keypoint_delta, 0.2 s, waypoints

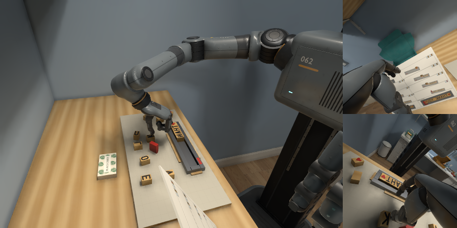R -23 446 588, 1 100 0, 99 -1 11, 22, tips 17 20 123, 26 73 125, 6 44 75, -13 40 67. L 191 169 139, 0 100 0, 86 0 51, 96, tips 17 13 122, 29 -106 123, 6 -107 125, -18 -107 121. Base. Camera 509, 2 53 85, 100 -4 0

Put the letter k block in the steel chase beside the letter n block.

R473503499494499499502500502t499499500i500500500m500500500r500500499 L500500500 B500500500
